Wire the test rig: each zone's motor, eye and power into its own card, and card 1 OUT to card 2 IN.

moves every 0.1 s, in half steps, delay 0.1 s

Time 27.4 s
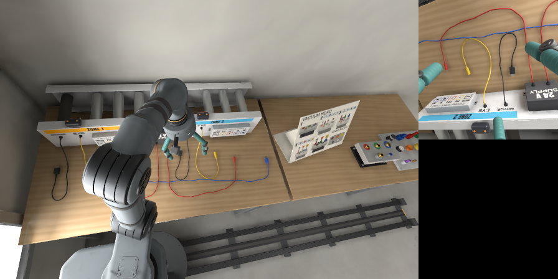C561 R506677330522598496422515439128e473592277

hold
B500495500
B500484500
B500469501
B500455501
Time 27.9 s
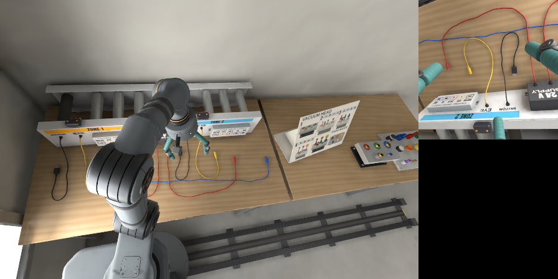C561 R511676331522597497423516439128e479592278

B501445501
B501441501
B500443501
B500450501
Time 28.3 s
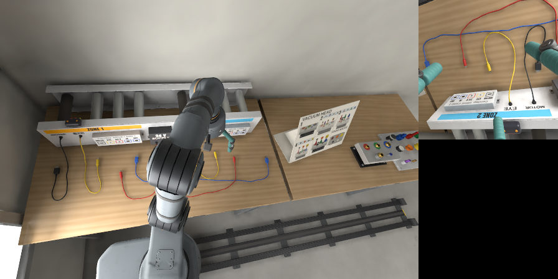C561 R536677335522598496423515438128e503592282

B500461501
B500476500
B500491500
hold
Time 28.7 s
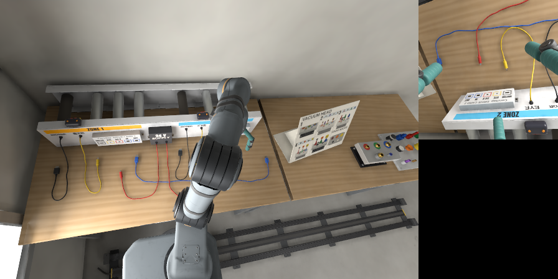C561 R548677337521598496423515438128e515592284

hold
hold
hold
hold
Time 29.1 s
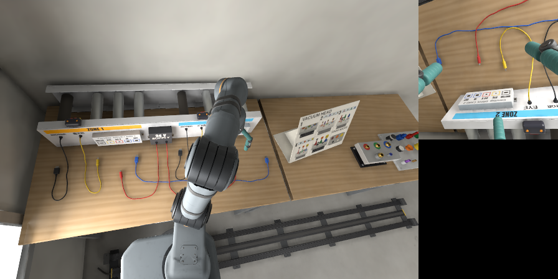C561 R546677337522598496423515438128e514592284

hold
hold
R500504500
R500512500e500512500
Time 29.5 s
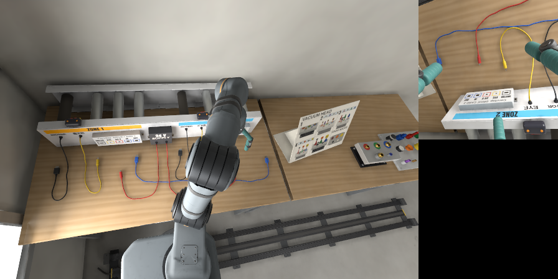C561 R546677337522598497423515438128e514592284

R500524500e500526500
R500534500e500538500
R500544500e500542500
R500554500e501544502
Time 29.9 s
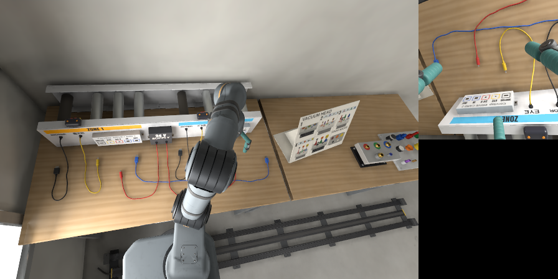C561 R547684337522598496423515438128e514599284

R500552500e501544502
R500546500e500542500
R500542500e500542500
R500542500e500542500
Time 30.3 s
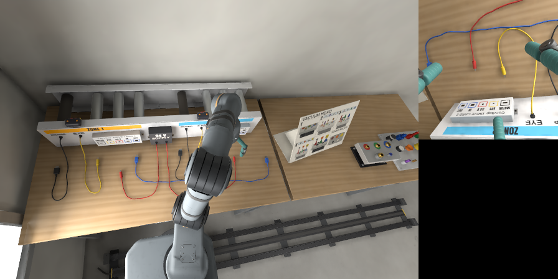C561 R547695337522598496423515438128e514608284

R500542500e500542500
R500540500e500542500
R500540500e500542500
R500540500e500542500
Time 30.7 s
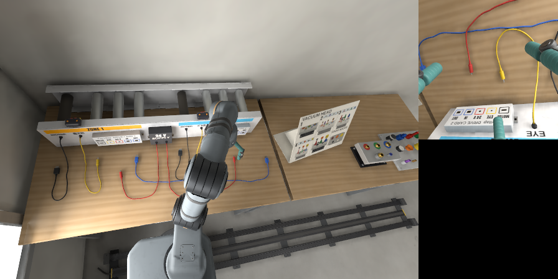C561 R547704337522598496423515438128e514617284

R500540500e500542500
R500542500e500542500
R500540500e500542500
R500540500e500542500
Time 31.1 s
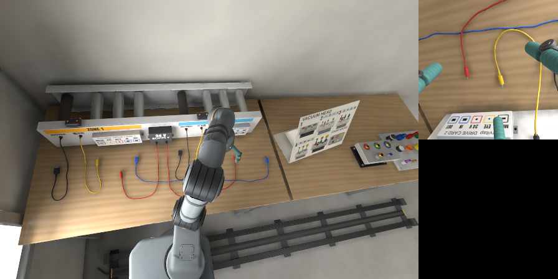C561 R547713337522598496423515438128e514626284

R500542500e500542500
R500538500e499542498
R500528500e499540498
R500516500e499526498
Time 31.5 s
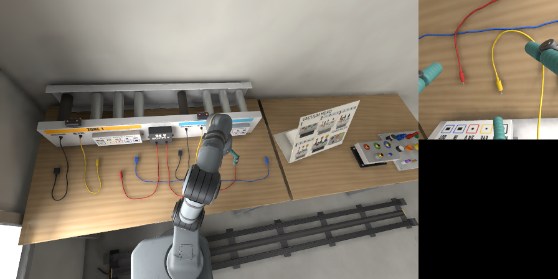C561 R547720337522598496423515438128e514635284

hold
hold
hold
hold
hold
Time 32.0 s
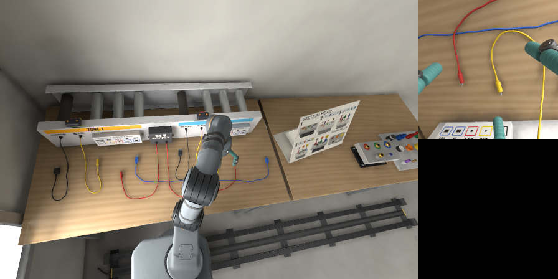C561 R547721337522598496423515438128e514636284

hold
Re518500496
Re530498492
R502500499e532498493
Re530500494
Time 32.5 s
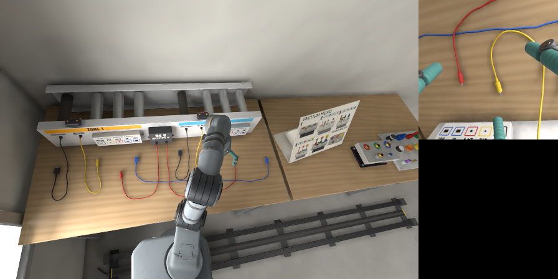C561 R547721337522597496423515438128e519636283

Re530502494
Re531502496
Re531500496
Re532500497
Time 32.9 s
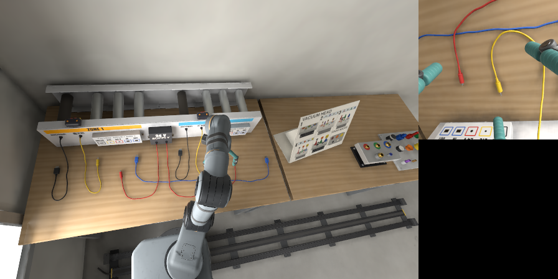C561 R547721337522597496423515438128e525636282

Re530502498
Re528504497
Re528504497
Re527504500
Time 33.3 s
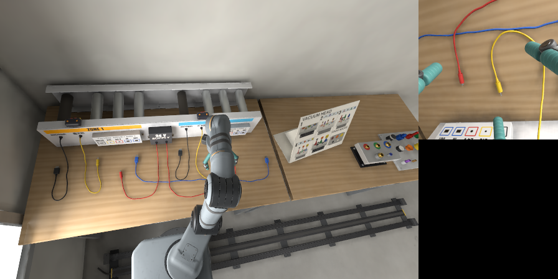C561 R547721337522597496423515438128e531637282

Re524504499
Re522506500
Re522506500
hold
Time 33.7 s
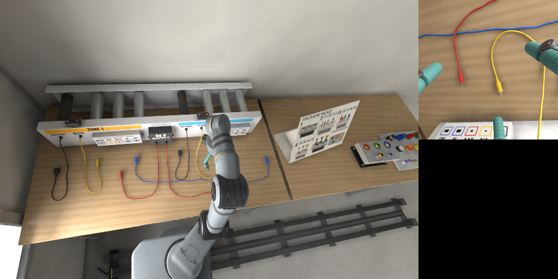C561 R547721337522597496423515438128e536638282

Re518508500
hold
R488502495502492504460e513508489
R467502492505478506460e508500471
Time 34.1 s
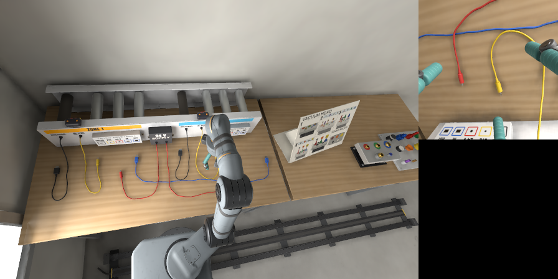C561 R547721337522597497423515438128e539639281

R440504483508462507460
R412506475513446507460
R391508469517436507460
R382508465518434505460
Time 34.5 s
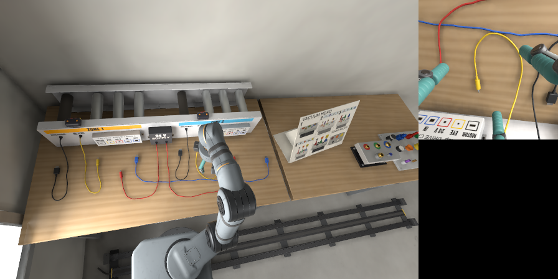C561 R532722333517598510446518418104e539637268

R381508463519432502460
R380510466520432499460
R380510466521434496460
R380508466523434493460
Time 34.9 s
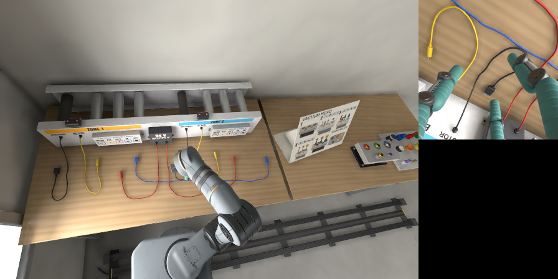C561 R507724325507595531491532405068e540636261

R379508464524434490462e485500505
R379508464527436487500e466500517
R381508463528438484500e448502521
R378508467529440481500e430502526
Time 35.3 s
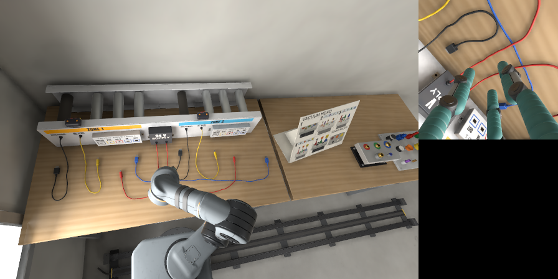C561 R481726317496586550538548421032e533636264

R380508466531442478500e408504530
R379508464535444476500e390504526
R380512466536446473500e374512502
R383516467537450471500e364518483
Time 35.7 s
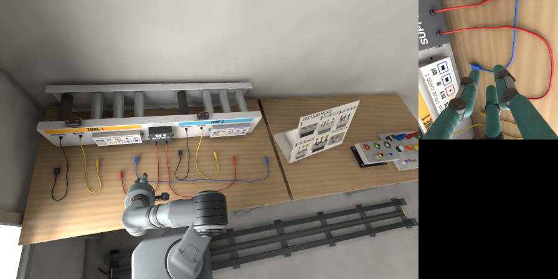C561 R456728310485574566574553458026e509637268

R399526472535456471500e369526469
R422544487529464477500
R453550499519476484500
R480544505510488493500
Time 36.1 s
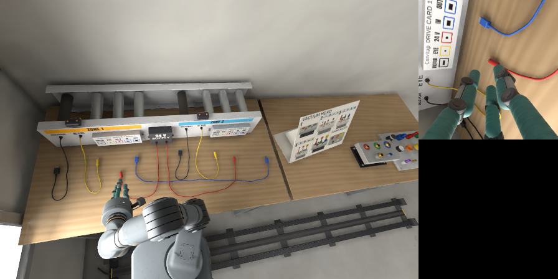C561 R436735305477560576591542494026e485644261

R495528507
hold
hold
R503500501
